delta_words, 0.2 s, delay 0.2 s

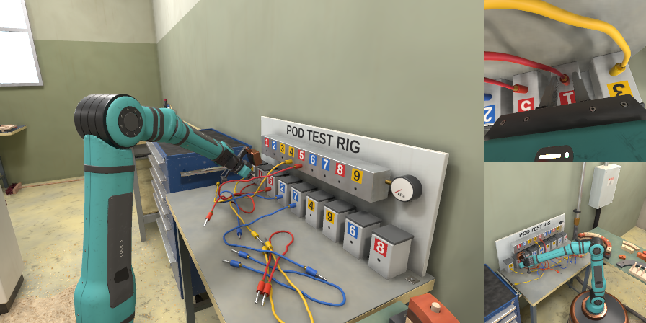R 56 435 1149, 66 69 30, -41 0 91, 27. Camera 479, -1 28 96, 100 2 0

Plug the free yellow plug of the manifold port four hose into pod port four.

R left 36 up 53 near 26 tipnear 1 cw 4 tipleft 3
